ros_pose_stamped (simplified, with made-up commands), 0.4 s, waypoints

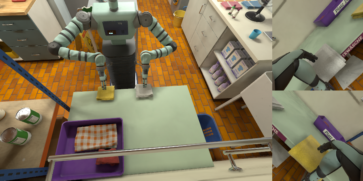R 466 -114 885, 14 3 -99, 99 0 14, 81, tips 13 -10 103, 17 88 105, 3 89 105. L 466 194 883, 13 -2 -99, -99 0 -13, 81, tips 13 10 103, 17 -88 105, 4 -89 105. Base. Camera 1024 79 1716, -50 5 -86, 8 100 1
right_pose: {position: {x: 0.4658, y: -0.1138, z: 0.8853}, orientation: {x: 0.705, y: 0.706, z: 0.057, w: 0.038}}
right_gripper: {position: 0.0806}
right_thumb: {thumb_x: 0.0126, thumb_y: -0.0097, thumb_z: 0.1034}
right_index: {index_x: 0.0175, index_y: 0.0877, index_z: 0.1046}
right_middle: {middle_x: 0.0034, middle_y: 0.0885, middle_z: 0.1050}
left_pose: {position: {x: 0.4660, y: 0.1938, z: 0.8827}, orientation: {x: -0.703, y: 0.708, z: -0.053, w: 0.039}}
left_gripper: {position: 0.0806}
left_thumb: {thumb_x: 0.0129, thumb_y: 0.0098, thumb_z: 0.1035}
left_index: {index_x: 0.0175, index_y: -0.0881, index_z: 0.1046}
left_middle: {middle_x: 0.0037, middle_y: -0.0886, middle_z: 0.1049}
base: {forward: 0.0000, left: 0.0000, turn_left: 0.000}

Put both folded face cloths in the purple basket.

right_pose: {position: {x: 0.4638, y: -0.1145, z: 0.8701}, orientation: {x: 0.664, y: 0.686, z: 0.242, w: 0.175}}
right_thumb: {thumb_x: 0.0127, thumb_y: -0.0093, thumb_z: 0.1038}
right_index: {index_x: 0.0174, index_y: 0.0886, index_z: 0.1050}
right_middle: {middle_x: 0.0035, middle_y: 0.0888, middle_z: 0.1051}
left_pose: {position: {x: 0.4648, y: 0.1940, z: 0.8665}, orientation: {x: -0.663, y: 0.688, z: -0.240, w: 0.175}}
left_gripper: {position: 0.0798}
left_thumb: {thumb_x: 0.0130, thumb_y: 0.0098, thumb_z: 0.1038}
left_index: {index_x: 0.0174, index_y: -0.0880, index_z: 0.1046}
left_middle: {middle_x: 0.0037, middle_y: -0.0890, middle_z: 0.1049}
base: {forward: 0.0001, left: 0.0000, turn_left: 0.000}
